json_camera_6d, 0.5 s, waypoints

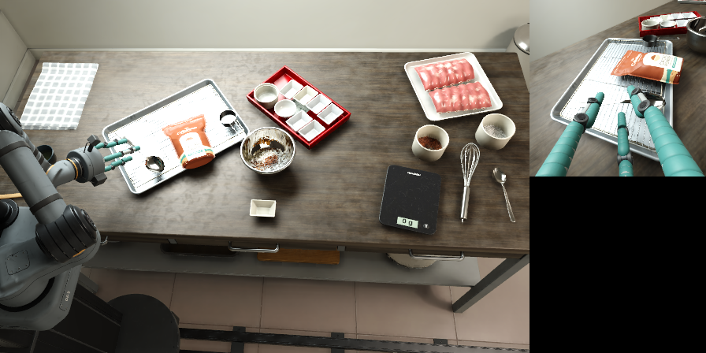R -443 -87 1438, 51 -30 80, 83 -7 -56, 52. Base. Camera 1269, -7 -50 -86
{"arm": {"position": [-0.443, -0.087, 1.438], "rotation": [-0.225, -0.950, -0.217, 0.829, -0.069, -0.555], "gripper": 0.052}, "base": [0.000, 0.000, 0.000]}

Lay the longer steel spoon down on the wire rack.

{"arm": {"position": [-0.449, -0.114, 1.387], "rotation": [-0.223, -0.951, -0.216, 0.826, -0.067, -0.560], "gripper": 0.119}, "base": [0.000, 0.000, 0.000]}
